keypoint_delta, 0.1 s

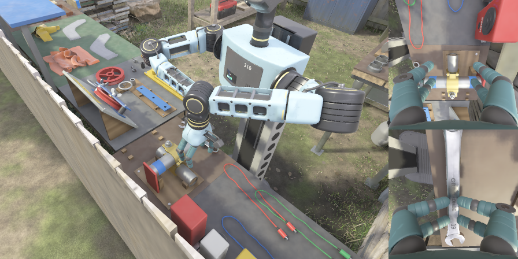R 27 791 728, -2 100 0, -72 -2 -69, 9, tips 19 -12 108, 19 13 109, -19 13 109, -19 -13 108. L 21 593 473, 0 100 0, -72 0 -69, 70, tips 18 43 131, 19 -43 132, -19 -43 131, -19 43 132. Base. Camera 809, 2 72 70, 100 -2 0

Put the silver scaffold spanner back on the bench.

R514519486494500492507500504t500510492i500486489m500485487r500514489 L500500500497500498504500504t500500500i500500500m500499500r500501500 B500500500
